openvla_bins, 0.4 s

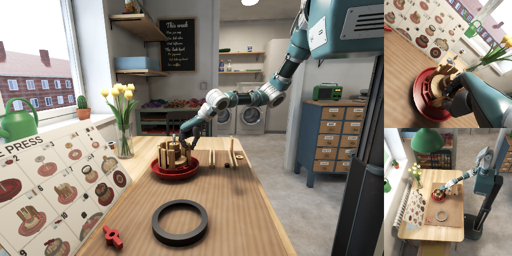R -12 79 761, -3 96 27, -99 -5 9, 5, tips 14 36 124, 24 55 125, 5 55 125, -10 43 56, -22 42 51. Base. Camera 1136, -1 -97 -24

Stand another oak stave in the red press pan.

128 128 128 128 128 128 25 127 114 132 129 136 130 127 136 131 128 128 128 128 128 128 128 128 128
